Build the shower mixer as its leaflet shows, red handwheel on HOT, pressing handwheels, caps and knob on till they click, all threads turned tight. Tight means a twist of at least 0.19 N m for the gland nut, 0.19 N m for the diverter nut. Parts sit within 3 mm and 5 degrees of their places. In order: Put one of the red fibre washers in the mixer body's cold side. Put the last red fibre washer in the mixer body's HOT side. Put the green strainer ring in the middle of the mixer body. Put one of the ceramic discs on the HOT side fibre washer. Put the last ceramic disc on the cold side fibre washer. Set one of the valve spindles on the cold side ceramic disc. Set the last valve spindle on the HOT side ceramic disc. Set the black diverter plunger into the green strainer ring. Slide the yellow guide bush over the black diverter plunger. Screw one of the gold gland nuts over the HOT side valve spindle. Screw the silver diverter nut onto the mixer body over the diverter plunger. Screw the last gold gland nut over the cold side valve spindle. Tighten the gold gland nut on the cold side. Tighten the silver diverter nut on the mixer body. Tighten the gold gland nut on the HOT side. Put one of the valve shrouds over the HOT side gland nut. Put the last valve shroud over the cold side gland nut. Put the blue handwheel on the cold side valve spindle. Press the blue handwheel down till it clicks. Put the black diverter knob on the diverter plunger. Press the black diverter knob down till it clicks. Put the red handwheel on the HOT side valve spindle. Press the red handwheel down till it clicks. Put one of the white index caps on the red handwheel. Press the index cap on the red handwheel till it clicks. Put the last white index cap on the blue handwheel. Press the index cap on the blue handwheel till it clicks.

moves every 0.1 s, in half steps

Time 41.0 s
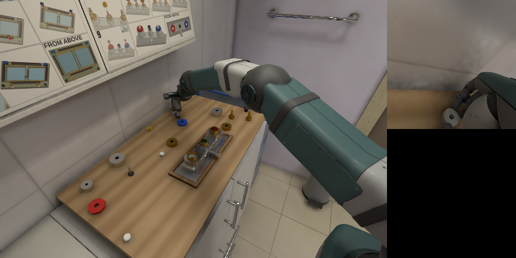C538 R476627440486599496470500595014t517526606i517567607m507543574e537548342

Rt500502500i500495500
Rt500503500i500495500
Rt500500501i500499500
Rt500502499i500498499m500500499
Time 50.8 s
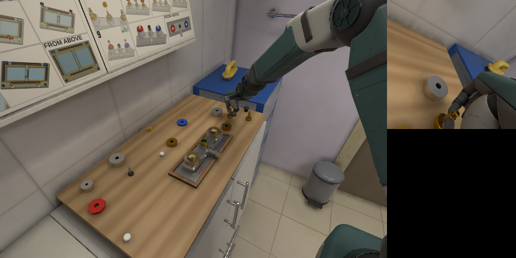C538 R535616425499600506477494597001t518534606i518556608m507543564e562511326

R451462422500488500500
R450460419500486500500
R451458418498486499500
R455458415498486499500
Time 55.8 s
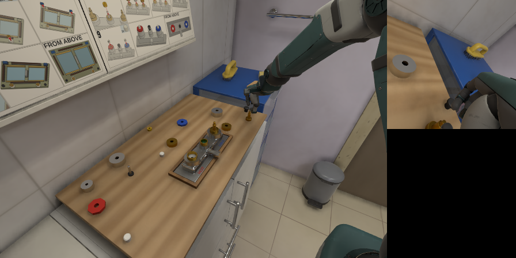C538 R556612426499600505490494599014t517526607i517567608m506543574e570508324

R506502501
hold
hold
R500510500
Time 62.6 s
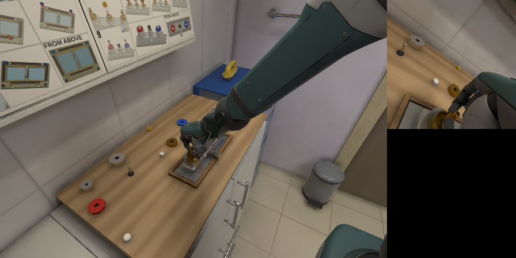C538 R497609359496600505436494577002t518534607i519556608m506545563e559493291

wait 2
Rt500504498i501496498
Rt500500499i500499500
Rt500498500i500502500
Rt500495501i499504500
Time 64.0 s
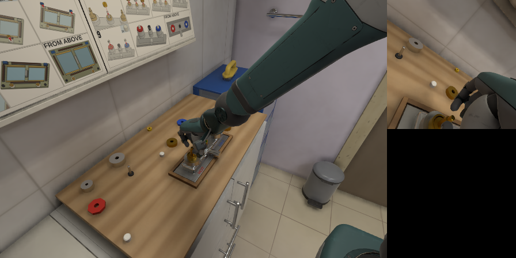C538 R496605359496600505436494576012t518528606i518566608m506544572e560492289

R437470500500488500500
R415498499502486501500
R403522496502484501500
R398530491502484501500
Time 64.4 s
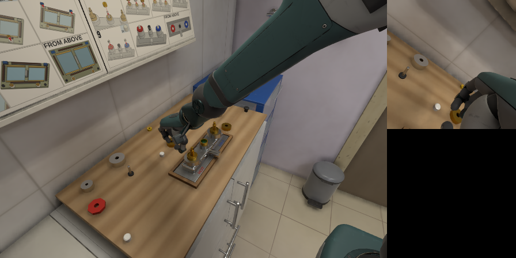C538 R484602359495600505430493571012t518528606i518566607m506544574e554495292

R398532484502484501500
R398532479501484503500
R402530477501484503500
R410528475501486503500
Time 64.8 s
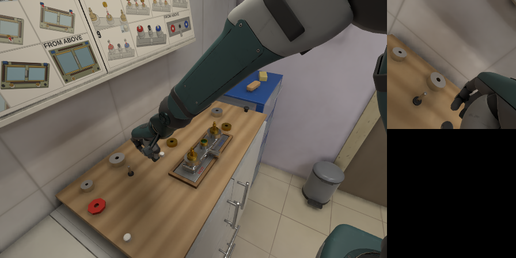C538 R461609356494600505421493561012t518528606i518566607m506544574e541501297

R427522478502488501500
R447516483502492501500
R469508489
R486504492
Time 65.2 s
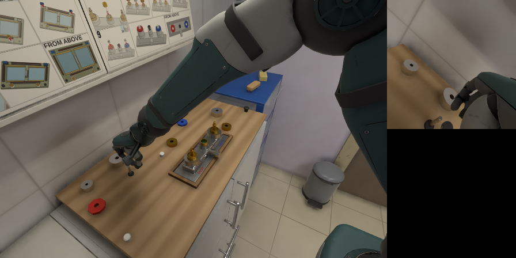C538 R450613353494600505418492556012t518528606i518566607m506544574e534505299

R496500495500500500500
hold
hold
R496518502
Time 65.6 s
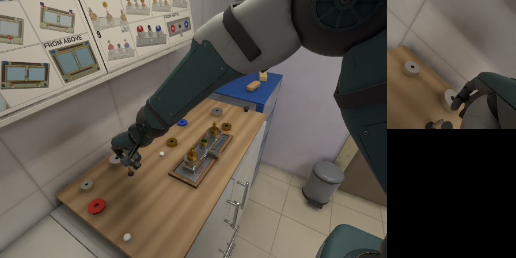C538 R449613352494600504418492556012t518528606i518566607m506544574e534505299

R492534505
R495538504
R497532501
R500518500
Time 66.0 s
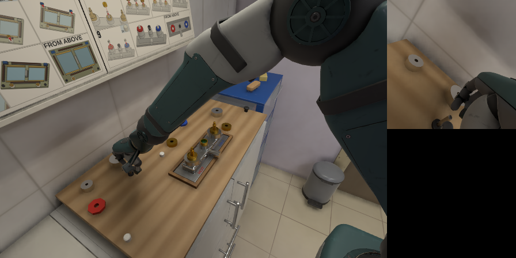C538 R449620353494600504418492556012t518528606i518566607m506544574e530509301

hold
hold
Rt500505500i500495500
hold
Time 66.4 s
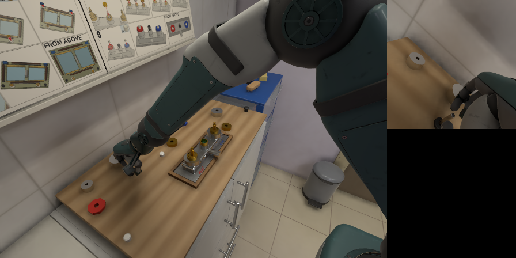C538 R449620353494600505418492556009t518530606i518564608m506544574e530509301

hold
Ri501495500
Rt500501500
Rt500501500i501495500
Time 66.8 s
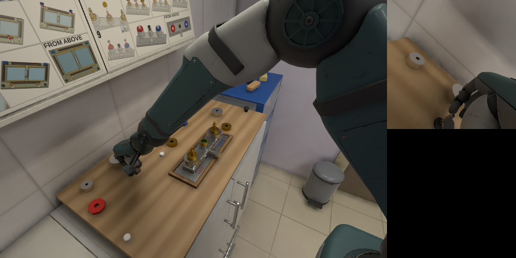C538 R449620353494600505418492556003t518533606i519559608m506544574e530509301

Rt500503500i500495500
Rt500503500i500495500
Rt500504500i500495500
Rt500499500i500499500
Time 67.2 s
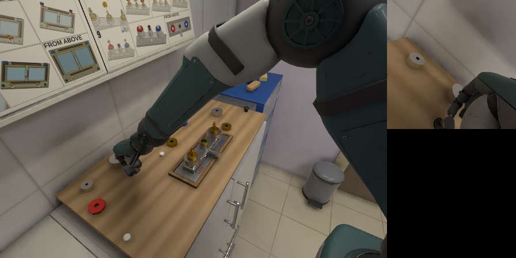C538 R449620353494600505418492556000t518535607i519554608m506544574e530509301

Rt500501498i500498498
Rt500504497i501496496m500500497
Rt500507497i501494496
Rm500500497
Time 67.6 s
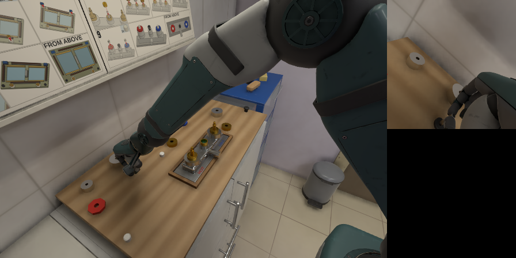C538 R449620353494600505418492556000t517536605i519554607m506544571e530509301

Rt501506498i501494498m500500497
Rm500500497
Rt501506497i501493497m500500497
Rt501507497m500500497
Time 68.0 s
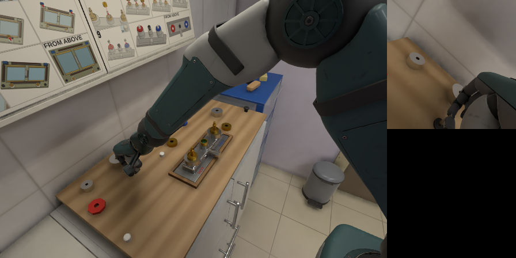C538 R449620353494600505418492556000t518536606i519553608m507544568e530509301

R502490501
R507480504500502500500m500500497
R526476515500506500500
R549478527500510500500
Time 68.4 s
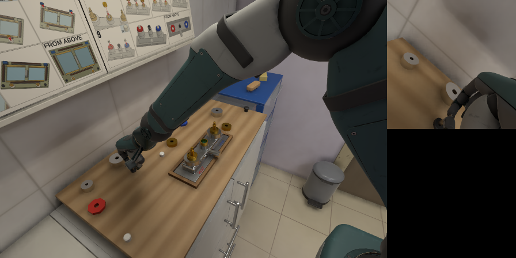C538 R452617355494600505419492558000t518536606i519553608m507544565e532507301

R573476538500514500500m500501498
R587472545500518500500
R595470547500520500500
R599470545500520500500
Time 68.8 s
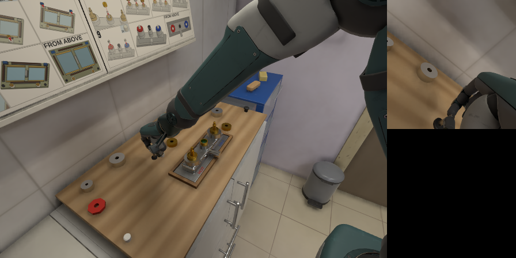C538 R467612362493600505426492567000t518536606i519553608m507545563e542502300

R601470541501520498500
R604468536501520498500
R604468532499520497500
R605468527499520497500
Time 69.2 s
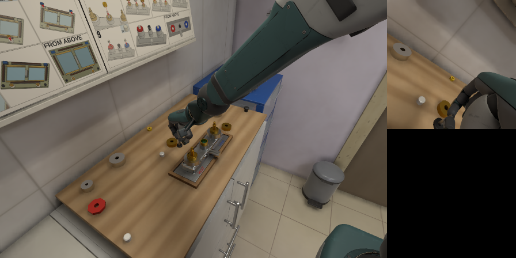C538 R487605370494600506436492576000t518536606i519553608m507545563e553496297

R601470522500520500500
R592472517500518500500
R570478511501514498500
R549484508501510498500
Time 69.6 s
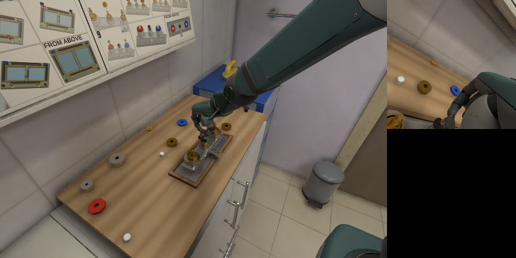C538 R506599373495600507447491584000t518536606i519553608m507545563e562492291

R525492505
R510498503
hold
hold
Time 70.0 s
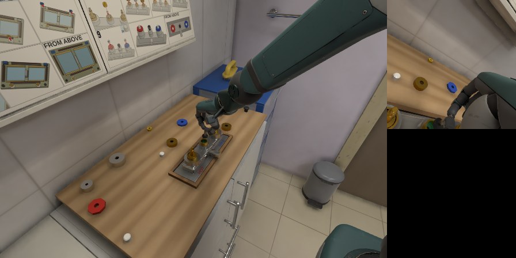C538 R508599373495600507448491585000t518536606i519553608m507545563e564492290

R497512505
R495524509
R495530509
R498528503
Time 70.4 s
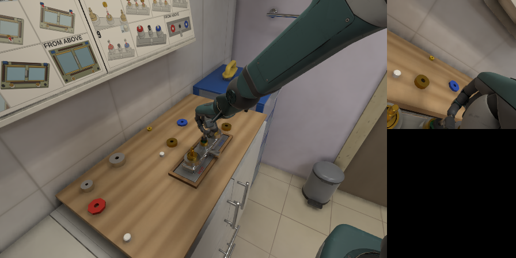C538 R507604375496600507448492585000t518536606i519553608m507545563e562493293

R500524500
R500520500
R498518499
R498516499
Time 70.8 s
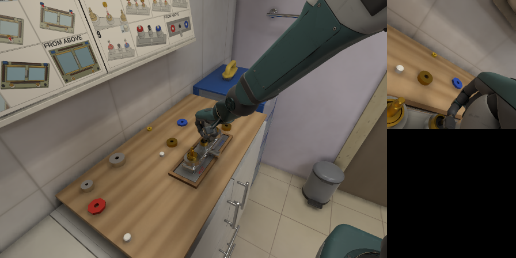C538 R507608375496600507448492585000t518536606i519553608m507545563e560494296

R498510499
hold
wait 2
R500500500t501504498i501497498
Rt500500501i500499500
